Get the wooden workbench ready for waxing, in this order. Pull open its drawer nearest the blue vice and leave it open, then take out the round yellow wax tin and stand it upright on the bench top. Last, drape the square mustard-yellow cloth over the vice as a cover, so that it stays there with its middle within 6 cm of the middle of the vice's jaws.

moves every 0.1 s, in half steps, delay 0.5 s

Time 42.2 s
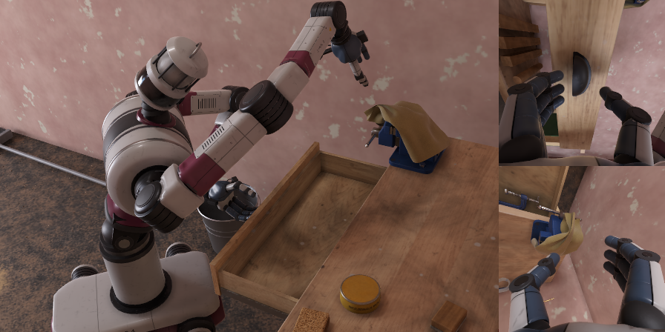C536 R554701632541585532496467594070t500455645i523543647m500543646r477543646e488680553 L469800611586500448500400499055t500537645i523464646m500465646r477464647e460755692

hold
hold
hold
hold
hold
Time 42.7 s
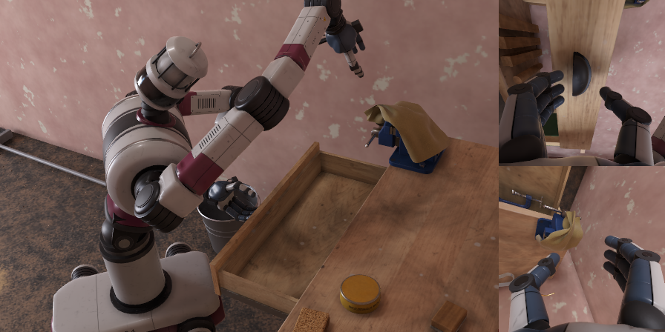C536 R552696630541586531496467594070t500455645i523543647m500543646r477543646e486678552 L469800611586501448500400499055t500537645i523464646m500465646r477464647e460755692

hold
hold
hold
hold
hold
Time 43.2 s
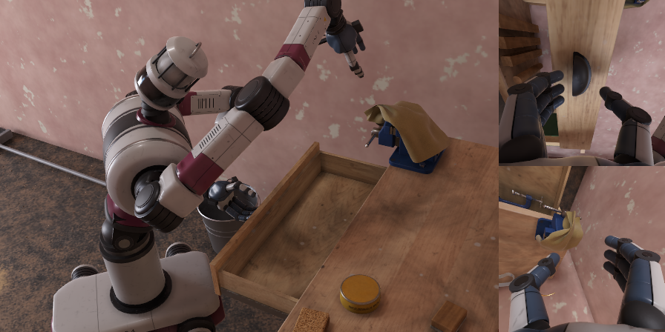C536 R552696630541586531496467594070t500455645i523543647m500543646r477543646e486678552 L469800611586501448500400499055t500537645i523464646m500465646r477464647e460754692

hold
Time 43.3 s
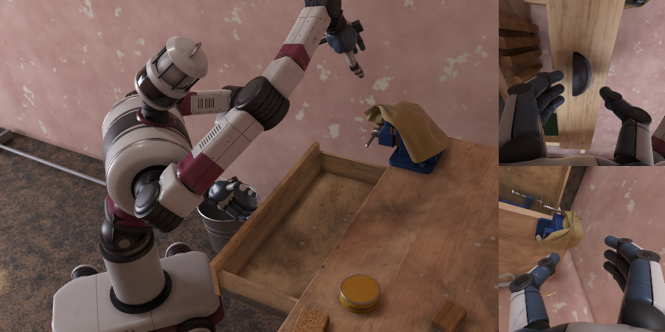C536 R552696630541586531496467594070t500455645i523543647m500543646r477543646e486678552 L469800611586501448500400499055t500537645i523464646m500465646r477464647e460754692

hold
hold
hold
hold
hold
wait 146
done
